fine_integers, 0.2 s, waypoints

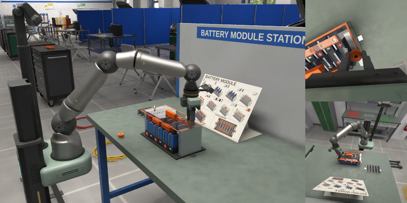R 507 -379 164, 0 0 -100, -35 -94 0, 30. Base. Camera -237 -1271 634, 50 81 -31, 85 -53 -2
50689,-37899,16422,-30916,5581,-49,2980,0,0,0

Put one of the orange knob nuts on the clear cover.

50701,-37877,15893,-30916,5584,-54,28,-1,-17,0
